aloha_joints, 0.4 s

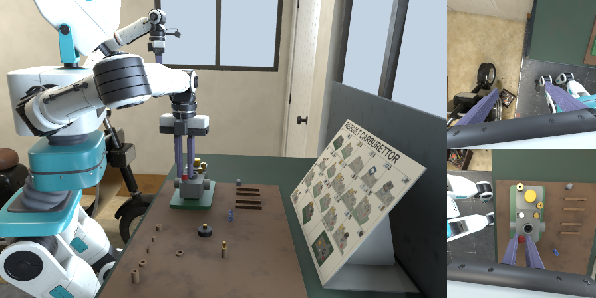R joints 117 48 -108 119 -73 84 0, 382 -192 113, 0 0 -100, 93 -38 0, 19. L joints 169 66 -136 98 -59 115 -153, 336 414 318, 0 0 -100, 0 -100 0, 128. Torso joints 298. Base. Camera 293 -1062 455, 21 93 -29, 98 -22 2
[2.956, 1.144, -2.377, 1.703, -1.027, 2.013, -2.678, 1.00, 2.041, 0.845, -1.880, 2.083, -1.280, 1.468, -0.007, 0.15, 0.298, 0.000, 0.000, 0.000]

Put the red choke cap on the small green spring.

[2.951, 1.140, -2.377, 1.699, -1.027, 2.011, -2.680, 1.00, 2.018, 0.845, -1.890, 2.088, -1.303, 1.447, -0.002, 0.07, 0.298, 0.000, 0.000, 0.000]
